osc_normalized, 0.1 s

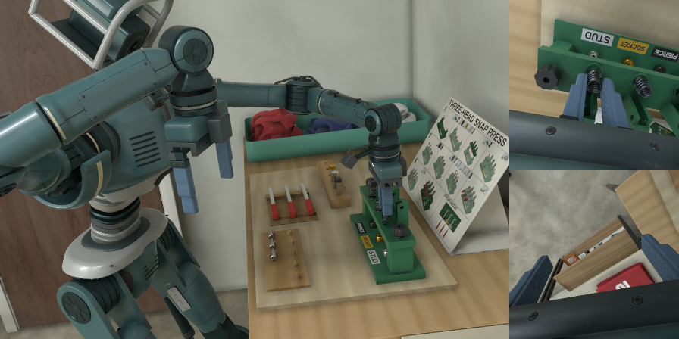R 383 -260 410, 0 0 -100, 0 100 0, 110. L 565 181 160, 0 0 -100, -41 91 0, 18. Base. Camera 763 -889 735, -40 83 -39, 92 38 -12

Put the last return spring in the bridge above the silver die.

[0.000, 0.000, 0.000, 0.000, 0.000, 0.000, -1.00, 0.000, 0.000, -0.018, 0.000, 0.000, 0.000, 1.00, 0.000, 0.000, 0.000]
